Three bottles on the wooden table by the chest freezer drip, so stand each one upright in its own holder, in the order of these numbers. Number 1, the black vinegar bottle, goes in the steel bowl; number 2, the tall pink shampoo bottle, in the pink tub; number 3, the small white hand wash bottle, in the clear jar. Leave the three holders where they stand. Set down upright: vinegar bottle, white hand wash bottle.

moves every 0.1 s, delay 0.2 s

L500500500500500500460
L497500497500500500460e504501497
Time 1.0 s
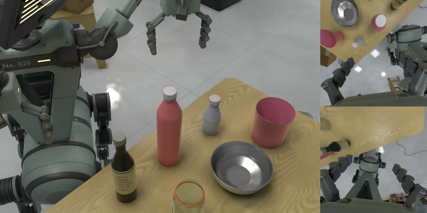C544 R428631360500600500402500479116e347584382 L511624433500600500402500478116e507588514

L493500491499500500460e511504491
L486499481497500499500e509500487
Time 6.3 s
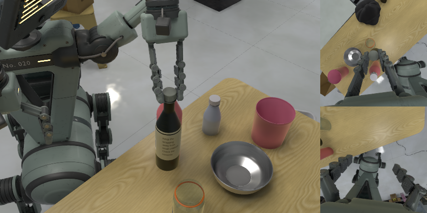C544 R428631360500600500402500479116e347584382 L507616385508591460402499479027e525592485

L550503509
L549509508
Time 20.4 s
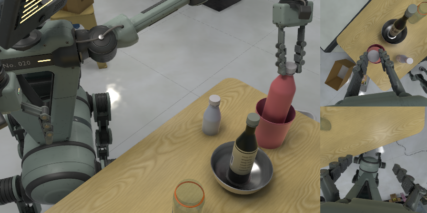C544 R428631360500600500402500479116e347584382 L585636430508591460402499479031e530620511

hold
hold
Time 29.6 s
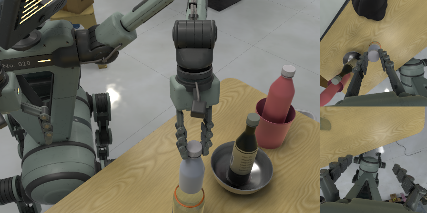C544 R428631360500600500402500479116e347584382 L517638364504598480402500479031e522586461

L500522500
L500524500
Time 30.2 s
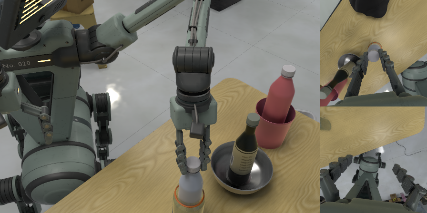C544 R428630360500600500402500479116e347584382 L517653364504598479402500479031e525591461

L499523501
L499515501
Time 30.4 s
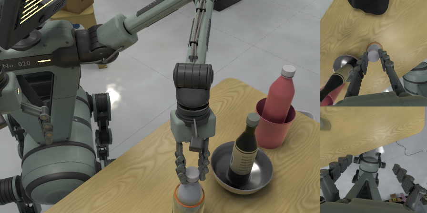C544 R428631360500600500402500479116e347584382 L517662364504598480402499479031e527593460

L500509500
L500507500
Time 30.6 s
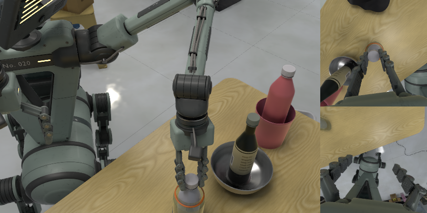C544 R428631360500600500402500479116e347584382 L517668364504598480402499479031e528595459

hold
hold
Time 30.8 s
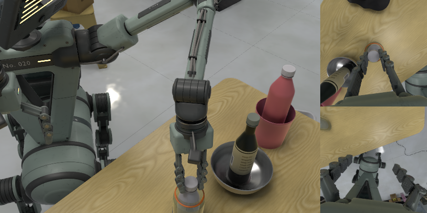C544 R428631360500600500402500479116e347584382 L517670364504598479402499479031e528595459

hold
L500501500500500500538
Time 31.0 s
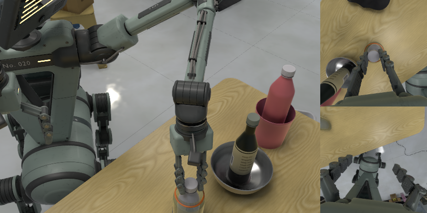C544 R428630360500600500402500479116e347584382 L517671364504598479402499479031e529596459

hold
hold
hold
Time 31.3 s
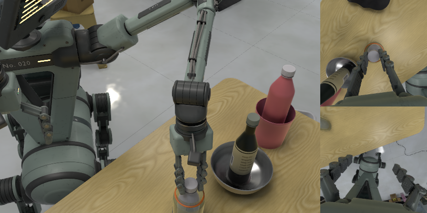C544 R428630360500600500402500479116e347584382 L517671364504598479402499479031e529596459

hold
hold
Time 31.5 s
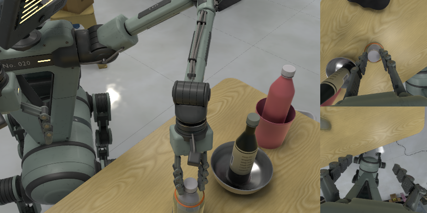C544 R428631360500600500402500479116e347584382 L517671364504598479402499479043e529596459

hold
hold
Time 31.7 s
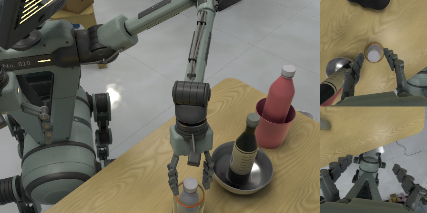C544 R428631360500600500402500479116e347584382 L517671364504598479402499479069e529596459

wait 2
L500494501
L500487502500500500540
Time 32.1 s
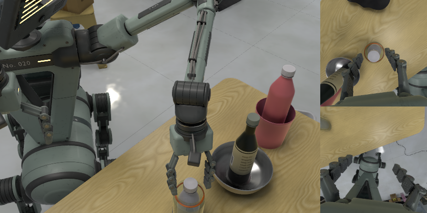C544 R428631360500600500402500479116e347584382 L517671364504598479402499479070e529596459

L498476506500500500540
L495468511500500500540
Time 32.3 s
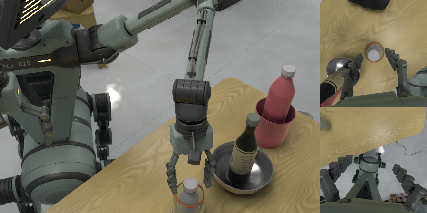C544 R428631360500600500402500479116e347584382 L517669364504598479402499479070e529596459

L490464518500500500540
L486464524500500500540
